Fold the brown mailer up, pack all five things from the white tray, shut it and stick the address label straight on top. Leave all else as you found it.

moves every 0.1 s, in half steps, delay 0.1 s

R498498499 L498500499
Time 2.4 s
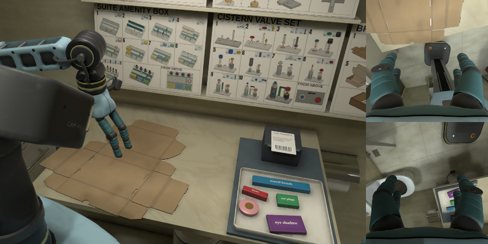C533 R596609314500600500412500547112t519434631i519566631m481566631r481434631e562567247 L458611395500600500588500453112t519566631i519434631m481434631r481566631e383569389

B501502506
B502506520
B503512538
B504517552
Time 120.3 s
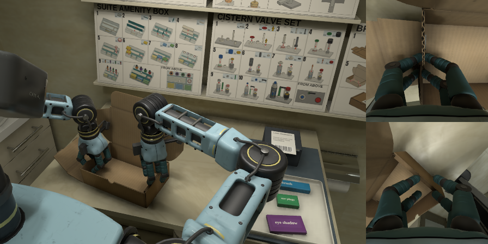C533 R487653410500600501535501406024t519480630i519519631m481518630r481481631e544602359 L441668434506600504592496461000t519500629i519486630m481480628r481494627e375587395

Rt500508498i500487495m500489497r500513495
Rt500511497i500484494m500485495r500516493
Rt500510497i500489496m500487496r500511496
R502522494496502502500t499498503i500511504m500509504r500489504
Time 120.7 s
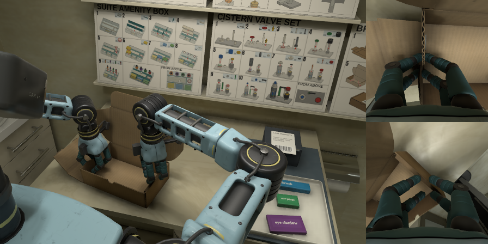C533 R487654411501600502535501406010t519482629i519509627m481511627r481491627e544602359 L440668434506600504592496461000t519500629i519486630m481480628r481494627e375588395

Rt499496504
Rt499495505
R503522492 Lt500495498i500509497m500508498r500492495
Rt498495503m500508502 L503500500t500498499i500503499m500503499r500497498
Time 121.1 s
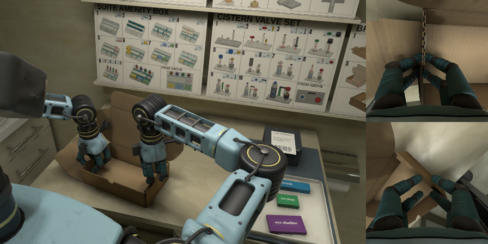C533 R487654411501600503535503406018t519483630i519517631m481514629r481483631e544602359 L440668434506600504592496461000t519500629i519486630m481480628r481495627e375587395

Rt498495503m500509502 L506500499t500501500i500499500m500499500r500501500
Rt498494503m500510502 L506498499t500503500i500497500m500497500r500503500
Rm500511502 L507498497500502500500t500505500i500495500m500495500r500505500
Rm500512503 L506498499t500524501i500482501m500480502r500528502
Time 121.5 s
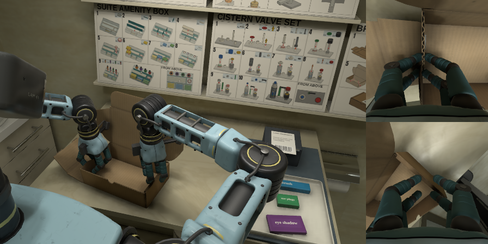C533 R487654411501600503534503406021t519482630i519519631m481514629r481481631e545602359 L441668434506600504592496461002t519502629i519484630m481479629r481497628e375588395

Rt498493504m500513503 L507498500i500477501m500475502r500528503
Rm500514503 L507498500502502501500t500517501i500482500m500474501r500523502
Rm500515504 L508498499i500494500m500480499
Rt497492503m500516504 L507498497500502500500t500503501m500487499r500505501
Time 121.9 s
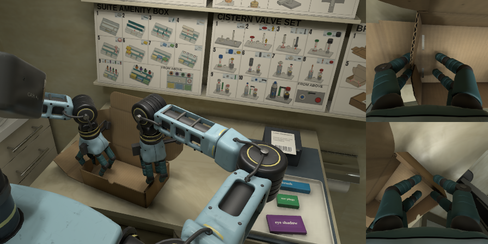C533 R487653411501600504534503406021t519482631i519519631m481515629r481481631e545602359 L441667434506600504592496460044t519525631i519464631m481458631r481522630e376587395

Rm500517504 L506498499500502500500m500493499
Rm500518504 L506498499t500501500i500502500m500502500r500502500
Rt497491503m500519504 L507498500500502500500i500502500m500509501r500501500
Rm500520504 L508498499500504500500i500502500m500510501
